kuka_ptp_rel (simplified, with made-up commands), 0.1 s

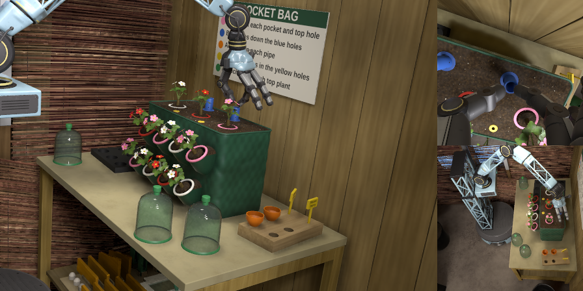R joints 14 39 -26 84 25 55 33, 749 -384 357, 14 0 -99, 16 -99 2, 13, tips 0 -20 170, 30 116 164, 0 16 178, -30 114 165. Torso joints 519. Camera -540 -1615 682, 68 68 -27, 72 -68 11

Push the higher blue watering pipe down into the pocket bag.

PTP_REL {A1 0.70, A2 0.38, A3 -0.15, A4 -1.39, A5 -0.30, A6 1.30, A7 -0.18}
GRIP(43.3)
SET_thumb({thumb_x 0.0, thumb_y -3.4, thumb_z 1.1})
SET_middle({middle_x 0.0, middle_y 2.2, middle_z -0.2})
SET_ring({ring_x 0.0, ring_y 1.9, ring_z -1.5})
